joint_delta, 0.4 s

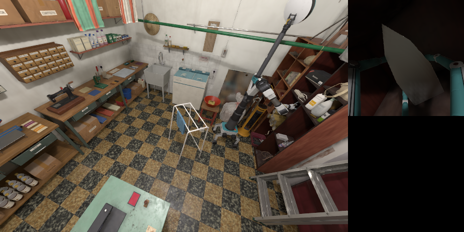R joints 55 22 -92 69 -51 -48 -85, 812 9 1073, 98 19 -1, 9 -48 -87, 104, tips 0 -51 199, 48 29 200, -61 32 203. Torso joints 512. Base. Camera -877 -1710 2116, -11 71 -70, 98 20 5

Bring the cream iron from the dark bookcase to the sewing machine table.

R502519506550513481488484t501519498i470471493m523500500 B500500500
